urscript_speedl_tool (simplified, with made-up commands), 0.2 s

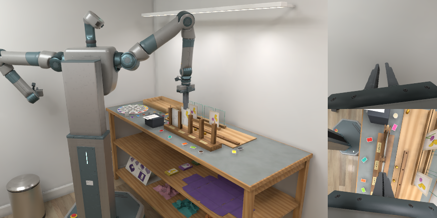R 143 566 1852, 0 100 -1, 81 1 59, 2. L -1057 481 2171, -36 -4 93, 93 1 36, 22. Base. Camera 774, -1 30 96, 100 2 0

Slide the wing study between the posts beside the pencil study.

right: speedl(in_tool([0.001, 0.000, 0.077, 0.00, 0.00, 0.00]), a=5)
right: rq_move(255)
left: speedl(in_tool([0.002, 0.000, -0.003, 0.00, 0.00, 0.00]), a=5)
left: rq_move(212)
set_base([0.000, 0.000, 0.00])
